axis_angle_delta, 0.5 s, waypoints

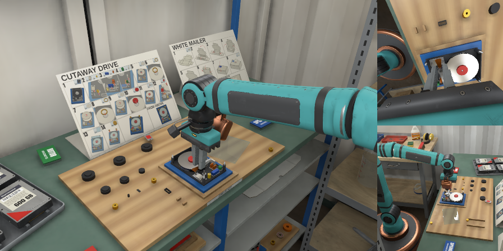R 570 -70 85, 0 1 -100, 98 -19 0, 14. Base. Camera 170 556 647, 50 -71 -51, -81 -58 1

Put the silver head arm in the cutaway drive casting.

position: -0.7 -1.1 -0.7; rotation: -0.95 0.32 0.03 0.5; gripper: 0.9
base: 0.0 0.0 0.0
